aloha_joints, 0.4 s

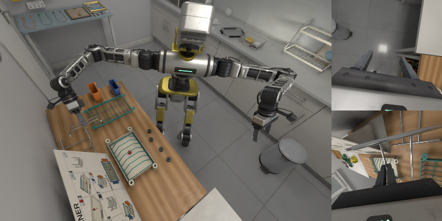R joints 97 98 -92 92 -63 69 -139, 412 -483 185, 47 40 -79, -61 -50 -61, 5. L joints 113 73 -93 118 -100 99 -104, 424 365 252, 34 24 -91, 57 -82 -1, 76. Torso joints 377. Base. Camera 793 -98 852, -61 1 -79, -7 100 7
[1.973, 1.282, -1.629, 2.057, -1.744, 1.722, -1.815, 0.69, 1.692, 1.704, -1.610, 1.614, -1.092, 1.198, -2.429, 0.04, 0.377, 0.000, 0.000, 0.000]

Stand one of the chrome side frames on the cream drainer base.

[1.973, 1.282, -1.629, 2.058, -1.744, 1.722, -1.815, 0.69, 1.684, 1.652, -1.583, 1.769, -0.983, 0.943, -2.320, 0.00, 0.377, 0.000, 0.000, 0.000]
